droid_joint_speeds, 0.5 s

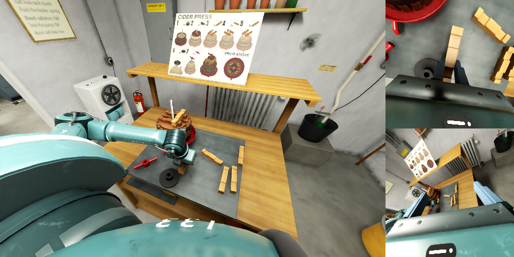R joints 9 67 79 141 120 -95 -130, 236 -302 524, 82 46 -33, 32 -86 -39, 110. L joints 51 65 -76 129 -133 80 78, 376 256 90, 29 6 -95, 20 -98 -1, 22. Torso joints 446. Base. Head 32 40. Camera 102 45 583, 65 40 -65, 53 -85 0

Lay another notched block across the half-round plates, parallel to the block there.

[0.00, 0.00, 0.00, 0.00, 0.00, 0.00, 0.00, 0.00, 0.23, 0.67, 0.33, 0.17, 0.68, -0.05, -0.50, 1.00, 0.000, 0.000, 0.000, 0.000, 0.00, 0.00]
